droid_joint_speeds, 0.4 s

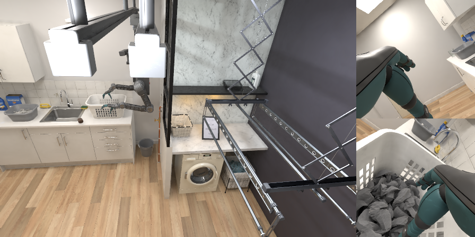R joints 8 32 -12 103 19 -67 22, 555 -318 1206, 2 -1 -100, 100 -6 2, 96, tips 15 -13 123, 21 106 124, 4 106 125, -13 107 122. L joints -29 -1 -2 131 -3 -23 1, 467 220 1291, 67 0 -74, -74 0 -67, 96, tips 15 12 123, 21 -106 124, 4 -106 125, -13 -107 122. Torso joints 746. Base. Camera -64 2441 2506, -16 -84 -52, -99 15 7

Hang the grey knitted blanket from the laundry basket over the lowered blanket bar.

[0.18, -0.17, -0.17, -0.80, 0.05, 0.38, -0.24, 0.00, 0.000, 0.000, 0.000, 0.000, 0.000, 0.000, 0.000, 0.000, 0.000, 0.000, 0.000, 0.000, 0.00, 0.00, 0.00, 0.00, 0.00, 0.00, 0.00, 0.00, 0.000, 0.000, 0.000, 0.000, 0.000, 0.000, 0.000, 0.000, 0.000, 0.000, 0.000, 0.000, 0.000, 0.000, 0.000, 0.000]
